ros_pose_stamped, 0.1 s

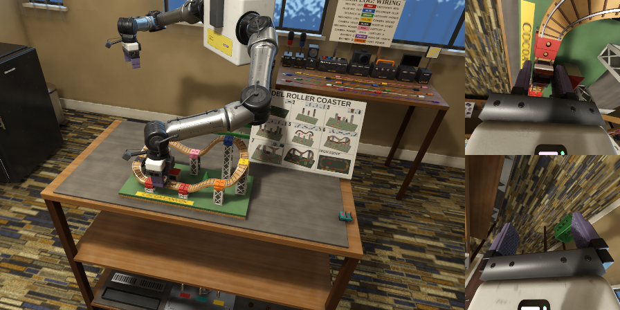R 386 -339 207, 0 0 -100, 0 -100 0, 94. L 570 428 84, -1 -1 -100, -69 -73 1, 38. Base. Camera 851 1215 782, -48 -66 -58, -83 55 6
right_pose: {position: {x: 0.3855, y: -0.3390, z: 0.2074}, orientation: {x: 1.000, y: 0.000, z: 0.000, w: 0.000}}
right_gripper: {position: 0.0940}
left_pose: {position: {x: 0.5695, y: 0.4278, z: 0.0844}, orientation: {x: 0.929, y: -0.371, z: -0.002, w: 0.007}}
left_gripper: {position: 0.0378}
base: {forward: 0.0000, left: 0.0000, turn_left: 0.000}

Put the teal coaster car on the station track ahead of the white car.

right_pose: {position: {x: 0.3855, y: -0.3390, z: 0.2078}, orientation: {x: 1.000, y: 0.000, z: 0.000, w: 0.000}}
left_pose: {position: {x: 0.5696, y: 0.4279, z: 0.0846}, orientation: {x: 0.929, y: -0.371, z: -0.001, w: 0.007}}
base: {forward: 0.0001, left: -0.0001, turn_left: 0.000}
